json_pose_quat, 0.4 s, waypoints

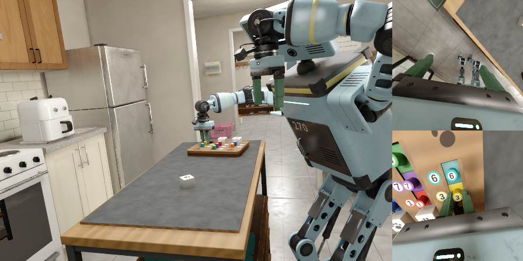R 377 -592 898, 0 0 -100, 78 -63 0, 21. L 421 264 1188, 0 0 -100, 0 -100 0, 110. Base. Camera 814 999 1275, -23 -96 -18, -96 25 -10
{"right": {"position": [0.377, -0.592, 0.898], "rotation": [0.002, -0.902, -0.433, 0.001], "gripper": 0.021}, "left": {"position": [0.421, 0.264, 1.188], "rotation": [0.000, 1.000, 0.001, 0.000], "gripper": 0.110}, "base": [0.000, 0.000, 0.000]}

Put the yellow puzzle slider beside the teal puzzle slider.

{"right": {"position": [0.378, -0.591, 0.898], "gripper": 0.032}}
